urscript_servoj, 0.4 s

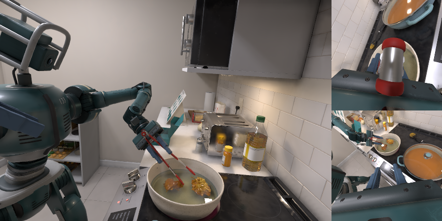R joints 141 74 -107 110 -41 68 -28, 401 -213 370, 31 73 -61, 92 -38 1, 36. L joints 109 55 -112 131 -147 53 21, 505 131 174, 81 -31 -50, -58 -31 -75, 37. Torso joints 424. Base. Camera 691 -378 470, -34 91 -24, 93 36 6
servoj([2.4695, 1.2887, -1.8714, 1.9170, -0.7239, 1.1927, -0.4800]) # right
rq_move(172) # right
servoj([1.8942, 0.9579, -1.9483, 2.2896, -2.5633, 0.9170, 0.3649]) # left
rq_move(169) # left
set_torso([0.424])
set_base([0.000, 0.000, 0.0000])

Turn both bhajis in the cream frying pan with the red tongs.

servoj([2.4704, 1.2873, -1.8708, 1.9154, -0.7234, 1.1936, -0.4793]) # right
servoj([1.7837, 0.9555, -2.0041, 2.2545, -2.8089, 0.8808, 0.4338]) # left
rq_move(172) # left
